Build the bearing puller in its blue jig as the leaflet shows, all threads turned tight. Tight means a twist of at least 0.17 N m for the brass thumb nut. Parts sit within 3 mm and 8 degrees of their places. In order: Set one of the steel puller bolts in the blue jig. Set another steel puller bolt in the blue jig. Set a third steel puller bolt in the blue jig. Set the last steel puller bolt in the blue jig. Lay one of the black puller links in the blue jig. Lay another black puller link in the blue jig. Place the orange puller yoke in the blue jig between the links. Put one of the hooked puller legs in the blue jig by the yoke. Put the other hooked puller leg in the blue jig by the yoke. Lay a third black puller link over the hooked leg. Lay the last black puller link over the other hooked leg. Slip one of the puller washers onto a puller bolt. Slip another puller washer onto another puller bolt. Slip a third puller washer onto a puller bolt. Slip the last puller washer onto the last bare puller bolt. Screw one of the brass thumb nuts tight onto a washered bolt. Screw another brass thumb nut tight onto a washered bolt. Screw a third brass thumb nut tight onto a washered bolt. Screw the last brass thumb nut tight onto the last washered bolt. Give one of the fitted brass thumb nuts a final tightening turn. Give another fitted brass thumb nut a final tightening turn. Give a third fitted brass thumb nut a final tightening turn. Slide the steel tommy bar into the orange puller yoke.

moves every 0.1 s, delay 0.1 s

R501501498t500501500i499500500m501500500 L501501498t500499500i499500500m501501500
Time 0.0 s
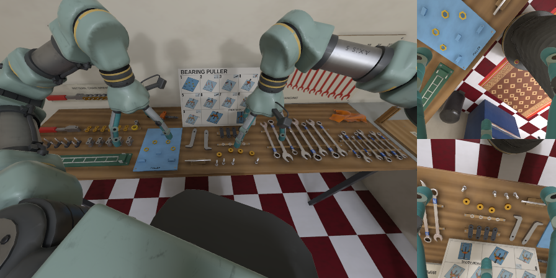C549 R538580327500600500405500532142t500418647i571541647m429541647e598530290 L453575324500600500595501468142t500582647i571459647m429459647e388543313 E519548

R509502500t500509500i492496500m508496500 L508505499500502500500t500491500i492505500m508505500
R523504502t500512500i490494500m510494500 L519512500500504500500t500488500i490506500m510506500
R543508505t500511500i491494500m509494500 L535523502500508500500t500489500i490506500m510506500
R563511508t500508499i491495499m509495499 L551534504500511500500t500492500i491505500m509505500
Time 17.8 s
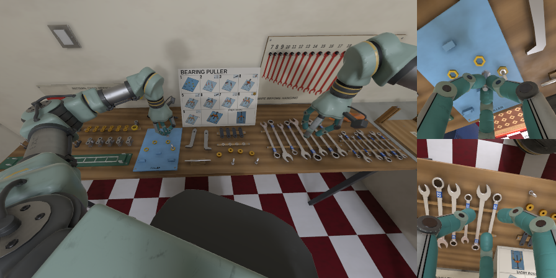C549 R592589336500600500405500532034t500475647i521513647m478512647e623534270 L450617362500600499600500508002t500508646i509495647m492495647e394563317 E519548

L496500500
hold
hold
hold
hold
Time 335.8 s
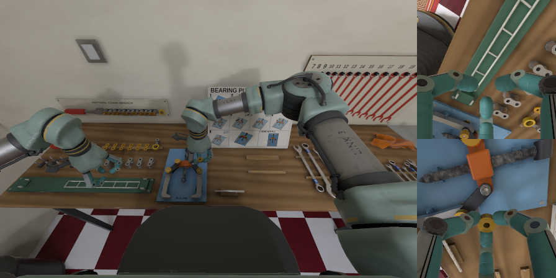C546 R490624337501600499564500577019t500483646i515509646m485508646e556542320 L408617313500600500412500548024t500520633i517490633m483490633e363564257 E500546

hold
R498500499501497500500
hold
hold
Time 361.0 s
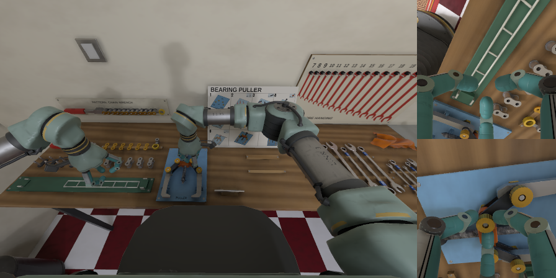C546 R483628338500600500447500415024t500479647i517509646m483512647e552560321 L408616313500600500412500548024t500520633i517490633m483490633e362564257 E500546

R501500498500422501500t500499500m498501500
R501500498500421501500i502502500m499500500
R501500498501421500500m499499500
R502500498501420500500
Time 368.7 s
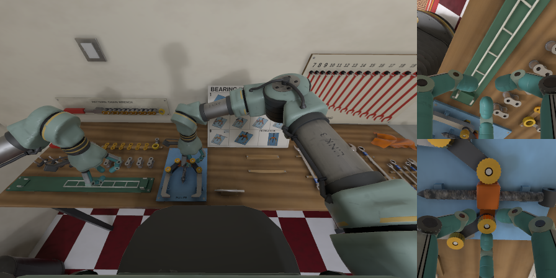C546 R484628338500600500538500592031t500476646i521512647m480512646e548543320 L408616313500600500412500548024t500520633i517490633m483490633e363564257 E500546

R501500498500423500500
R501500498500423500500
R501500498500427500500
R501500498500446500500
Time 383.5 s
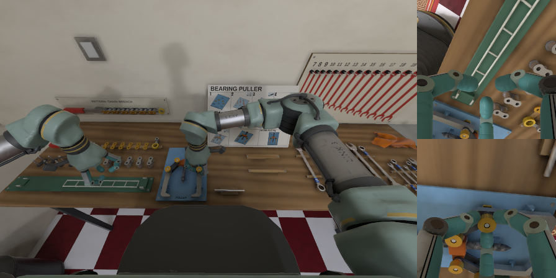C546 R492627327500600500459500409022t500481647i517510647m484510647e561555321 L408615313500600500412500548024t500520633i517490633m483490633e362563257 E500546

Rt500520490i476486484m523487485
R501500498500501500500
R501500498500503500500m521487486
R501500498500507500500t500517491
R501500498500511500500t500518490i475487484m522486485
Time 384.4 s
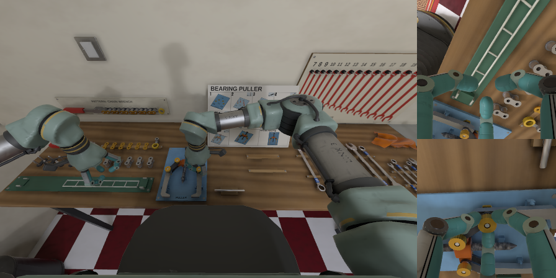C546 R492628327500600500445500417018t500484646i516506646m487511646e561556321 L408615313500600500412500548024t500520633i517490633m483490633e362563257 E500546

R501499498500517500500i467486476m526478478
R501499498500517500500
R501499498500516500500i467489477m525476478
R501499498500516500500
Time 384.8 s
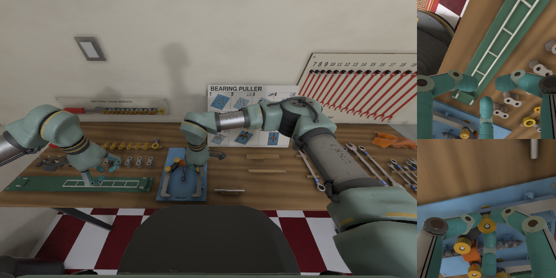C546 R492628327500600500431500428018t500484645i517504646m488513645e562557321 L408615313500600500412500548024t500520633i517490633m483490633e362563257 E500546

R501499498500516500500i465491477m525475478
R501499498500517500500
R500499498500517500500t501523487i464493477m524475478
R500499498500517500500
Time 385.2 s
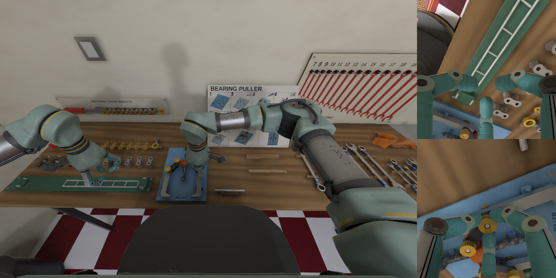C546 R492628327500600500419500441017t500485645i517504646m487512646e562558321 L408615313500600500412500548024t500520633i517490633m483490633e362563257 E500546

R500499498500517500500i464494476m524474477
R500499498500516500500
R500499498501516500500i463495476m524473477
R500499498501517500500
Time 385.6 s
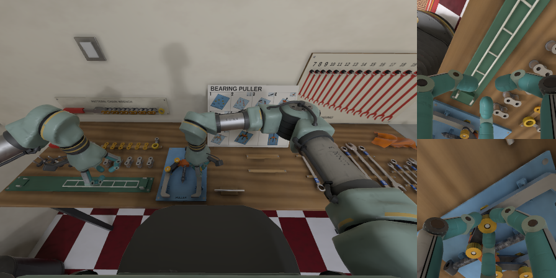C546 R492628327500600500410500456017t500485645i517504646m487512646e562560321 L408615313500600500412500548024t500520633i517490633m483490633e362563257 E500546

R500499498500517500500t501523486i462496476m524473477
R500499498500517500500
R500499499500517500500
R501500499500517500500
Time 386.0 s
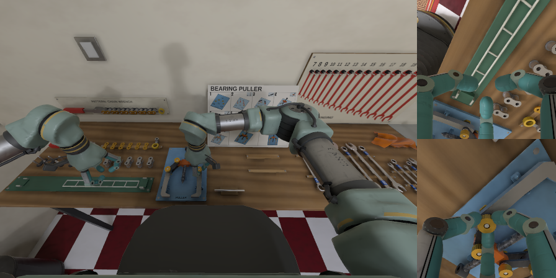C546 R492628327500600500404500472017t500484646i514509646m486510646e562561321 L408615313500600500412500548024t500520633i517490633m483490633e362563257 E500546

R501500499500517500500t501524486i466490476m524474477
R501500499500517500500
R501500499501515500500
hold
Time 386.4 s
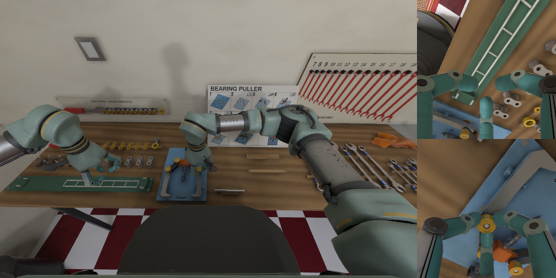C546 R492628327500600500401500489017t500484646i514510646m485509646e562563321 L408615313500600500412500548024t500520633i517490633m483490633e362563257 E500546

hold
hold
Rt501524486i467489476m525476477
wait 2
Rt500512494i482493490m515488490 L493500507
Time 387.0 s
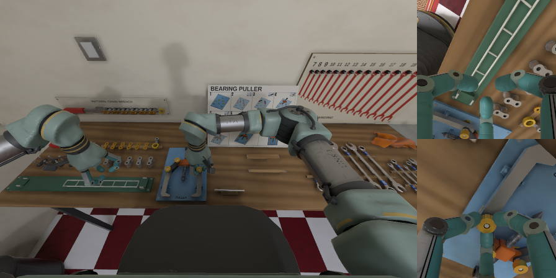C546 R492628327500600500400500494017t500484646i514510646m485509646e562563321 L408615313500600500412500548024t500520633i517490633m483490633e362563257 E500546

Rt500499500i499500500m501500500 L484500516
R501499499t500498500i501501500m499500500 L473500528
Rt500497500i501502500m497500500 L466500535
Rt500497500i501503500m496500500 L466500534
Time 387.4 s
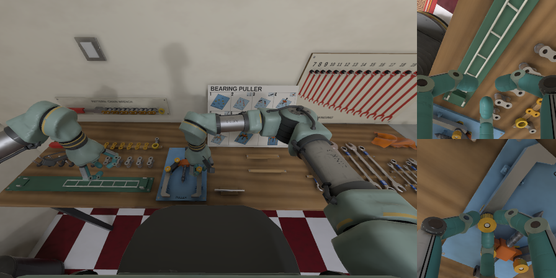C546 R492627327500600500400500495022t500482646i517510647m484511646e562563321 L402615319500600500412500548024t500520633i517490633m483490633e363563258 E500546

R501498498t500494500i505504500m494502500 L470500528
R501489498t500494500i506504499 L480500518
R498479498500498500500i505502500
R488475503500487500500m498501500
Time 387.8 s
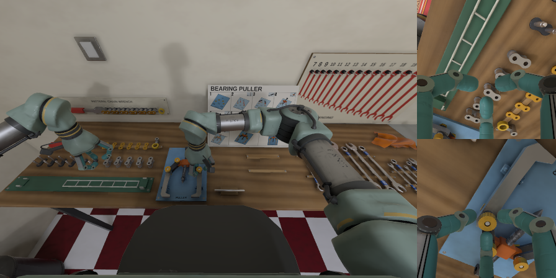C546 R492626327500600500400500495033t500476646i521514646m479512646e562563320 L393615328500600500412501548024t500520633i517490633m483490633e364563261 E500546

R475477509500475500500t500499501
R463484515500463500500i500499500
R455492519500457500500
R451498521500454500500
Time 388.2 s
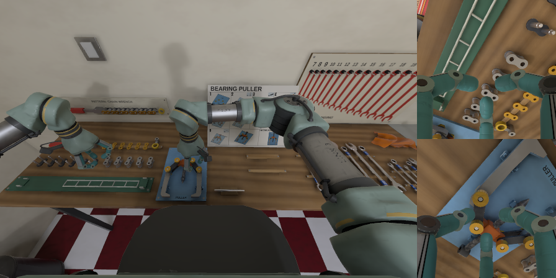C546 R484619330500600500405501470036t500474647i523514646m478513646e556556321 L393615328500600500413500548024t500520633i517490633m483490633e364563261 E500546

R452503521500454501500
R461512517500461501500
R473518511500471501500
R485517505m499501500
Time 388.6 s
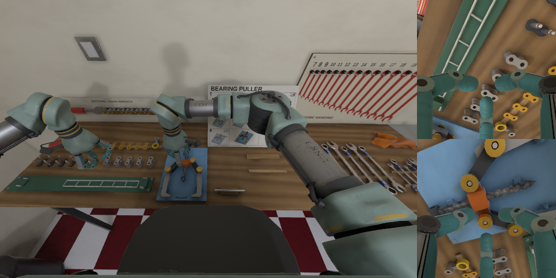C546 R470621337500600499429500430036t500474647i523513646m478513646e540552320 L393615328500600500412500548024t500520633i517490633m483490633e364563261 E500546

R494511501501492500500
hold
hold
R501500498
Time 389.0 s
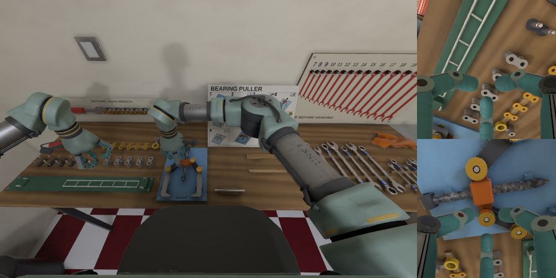C546 R467624338500600500436500423037t500474647i523513646m477513646e535555318 L393615328500600500412500548024t500520633i517490633m483490633e364563261 E500546

R501500498
hold
R501504498
R501508498
R502510498
R502509498
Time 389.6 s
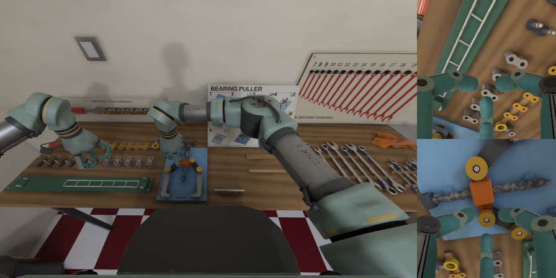C546 R467625338500600500436500423037t500474647i523513646m477514646e535555318 L393615328500600500412500548024t500520633i517490633m483490633e364563261 E500546

R502506498
hold
hold
hold
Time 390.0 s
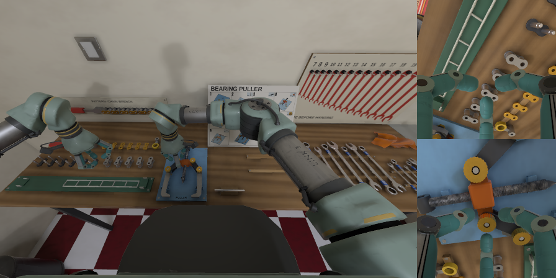C546 R467627338500600500436501423037t500474647i523513646m477514646e535557318 L393615328500600500412500548024t500520633i517490633m483490633e364563261 E500546

hold
R501500498t500506499i496498500m503498500
hold
Rt500505500i496498500m503498500
Rt500504500i496498500m504498500
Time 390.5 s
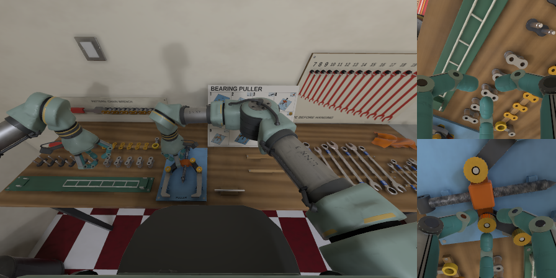C546 R467627338500600500436500423030t500479646i520512646m479512646e535557318 L393615328500600500412500548024t500520633i517490633m483490633e364563261 E500546

Rt500504500i496498500
Rt500505500i496498500m503498500
Rt500499500i496497500m504498500
Rt500499500i501500500
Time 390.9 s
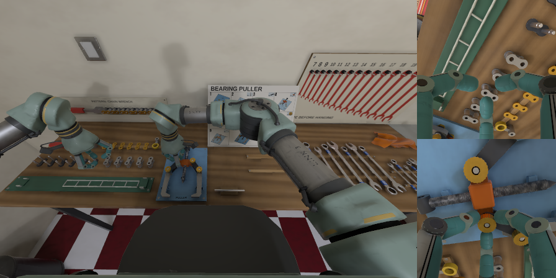C546 R467627338500600500436501423023t500482647i517510647m482510646e535557318 L393615328500600500412500548024t500520633i517490633m483490633e364563261 E500546

Ri501500499m504498500
Rt500512496i488493494m510494495
Rt500519491i477487487m520489488
Rm519489488
R501500498500501500500t500519490i477486485m521488486
R501500498500503500500
R501500498500507500500
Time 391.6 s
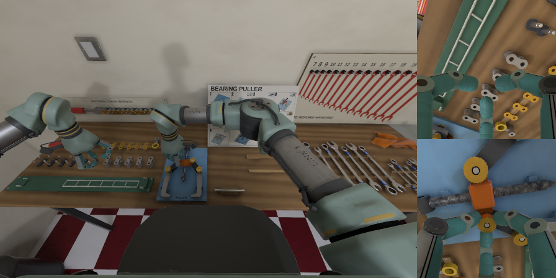C546 R467627338500600500436500423019t500483646i515510646m485508646e535557318 L393615328500600500412500548024t500520633i517490633m483490633e364563261 E500546

R501500498500511501500
R501500498500514501500
R501500498500515501500
R501500498500516500500
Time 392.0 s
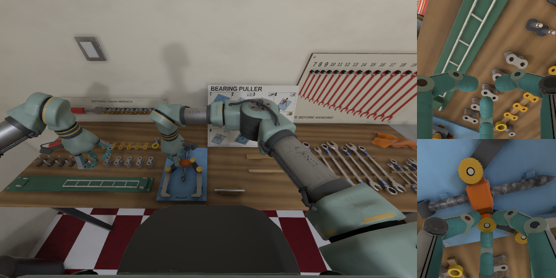C546 R467628338500600500429500430018t500483646i516509646m486509646e535557318 L393615328500600500412500548024t500520633i517490633m483490633e364563261 E500546

R502500498500516500500
R502500498500516500500
R502500498500516500500t500521489i472488483m521484485
R501499497500516500500t500523487i469487480m523482482
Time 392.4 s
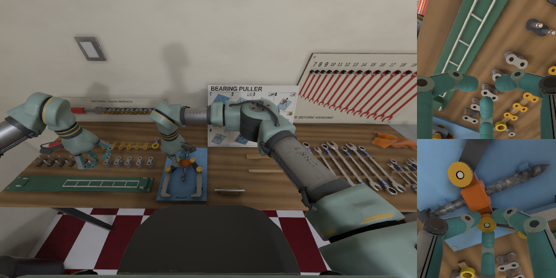C546 R467628338500600500418500443018t500483646i517507646m487511645e535558318 L393615328500600500412500548024t500520633i517490633m483490633e364563261 E500546

R501499497500517500500t500525485i466486476m525480479
R501499497500517500500i466487476m525479479
R501499497500517500500i465488476m524478479e496511497
R501499497500517500500i465489476m523477480
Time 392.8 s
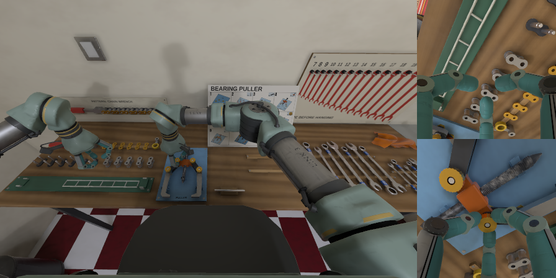C546 R467628338500600500409500458018t500484646i517505646m489512645e535559318 L393615328500600500412500548024t500520633i517490633m483490633e364563261 E500546

R501499497500516500500
R501499497500516500500i464490476m522477480
R501499497500517500500
R501499497500517501500i464491476m522476480
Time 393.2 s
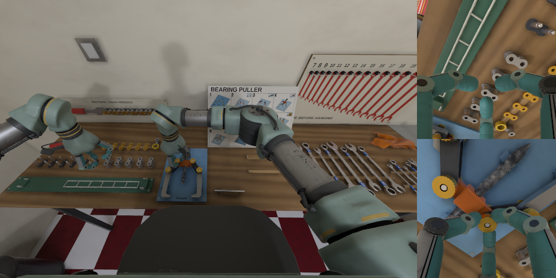C546 R467629338500600500403500474018t500484646i517506646m489512645e535562318 L393616328500600500412500548024t500520633i517490633m483490633e364563261 E500546

R501499497500517501500
R501499497500517501500i463491476m521475480
R501499497500517500500
R501499497500517500500
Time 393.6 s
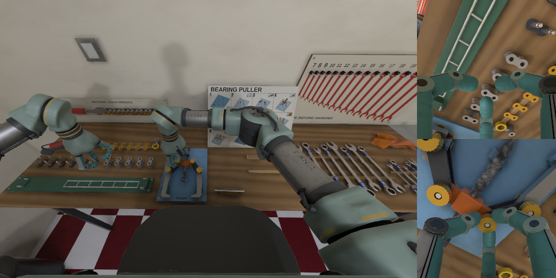C546 R467629338500600500400500491018t500484646i517506646m488511645e536563318 L393616328500600500412500548024t500520633i517490633m483490633e364563261 E500546

R501499497500517500500i463492476m521474480
R501499498500517500500
R501499498500517500500
R500499498500515500500t501525485i463493476m521473479
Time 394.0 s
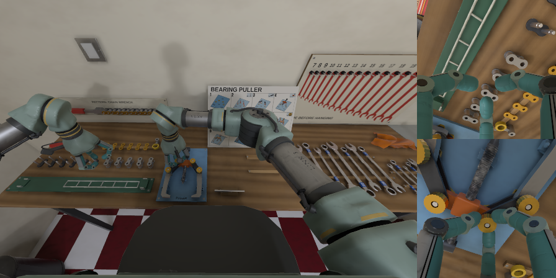C546 R467629338500600500400500509017t500484646i517506646m488511645e536564318 L393616328500600500412500548024t500520633i517490633m483490633e364563261 E500546

hold
hold
hold
Rt501525485i462494476m521472478
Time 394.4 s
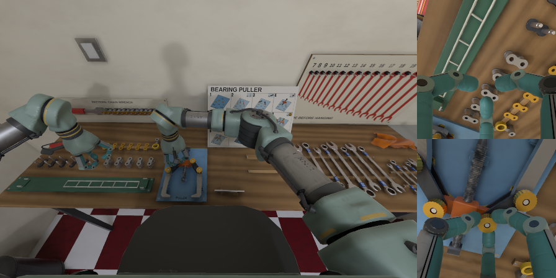C546 R467629338500600499402500521017t500484646i517506646m488511645e535565318 L393616328500600500412500548024t500520633i517490633m483490633e364563261 E500546

hold
hold
Rt501513493i479496489m513485490
Rt500501500i500499500m501500500
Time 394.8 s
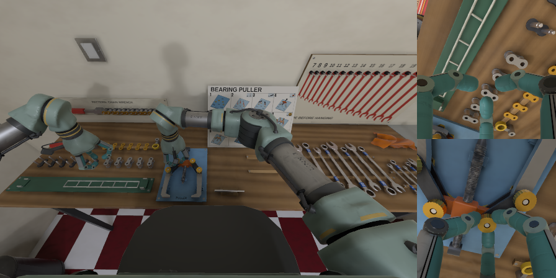C546 R467629338500600499402500521018t500484646i516507646m487510645e535565318 L393616328500600500412500548024t500520633i517490633m483490633e364563261 E500546

Rt500499500i501500500m499501500
Rt500498500i502502500m498501500
Rt500497499i502503500m497501500
Rt500493499i505505500m493502500
Rt500493499i505505500m493502500
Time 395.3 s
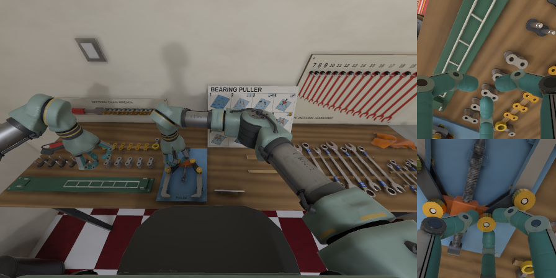C546 R467628338500600499402500522024t500480647i519508646m485512646e535565318 L393616328500600500412500548024t500520633i517490633m483490633e364563261 E500546

Rt500495500i503504500m494501500
Rm496500501
hold
hold
